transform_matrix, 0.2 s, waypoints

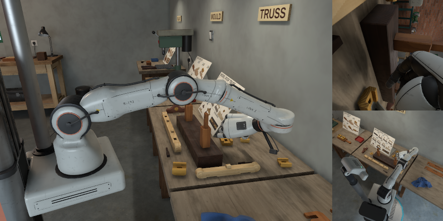R 730 45 71, 34 74 -57, -91 43 1, 40, tips 22 24 176, 22 109 178, 9 62 104, -14 57 92, -30 56 83. Base. Camera 56 -758 592, 37 86 -36, 91 -41 -2
matrix: -0.251 -0.905 0.344 0.730 -0.514 0.425 0.745 0.045 -0.820 0.010 -0.572 0.071; gripper: 0.040; thumb: 0.022 0.024 0.176; index: 0.022 0.109 0.178; middle: 0.009 0.062 0.104; ring: -0.014 0.057 0.092; little: -0.030 0.056 0.083
base: 0.000 0.000 0.000

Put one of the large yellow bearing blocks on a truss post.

matrix: -0.243 -0.905 0.349 0.738 -0.519 0.425 0.742 0.062 -0.820 -0.001 -0.573 0.050; gripper: 0.046; thumb: 0.021 0.020 0.176; index: 0.022 0.113 0.178; middle: 0.009 0.062 0.105; ring: -0.014 0.058 0.094; little: -0.030 0.056 0.084
